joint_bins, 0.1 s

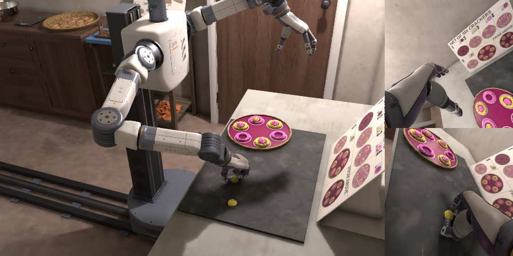R joints 33 77 -46 99 103 -51 -47, 486 -377 12, 0 0 -100, 59 81 0, 14, tips 17 26 106, 18 66 107, 6 43 72, -10 40 64, -21 39 57. L joints 113 14 -85 82 76 -90 68, 599 -15 356, 0 0 -100, -100 0 0, 96, tips 15 12 123, 21 -106 124, 4 -106 125, -13 -107 122, -28 -104 102. Torso joints 641. Base. Camera 781 -1352 894, -35 76 -54, 92 38 -6

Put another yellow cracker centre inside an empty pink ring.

128 128 128 128 128 128 128 0 128 129 128 128 128 128 128 128 127 128 128 127 128 128 128 128 128 128 128 128 128 128 255 128 128 128 128 128 128 128 128 128 128 128 128 128 128 128 128 128 128 128
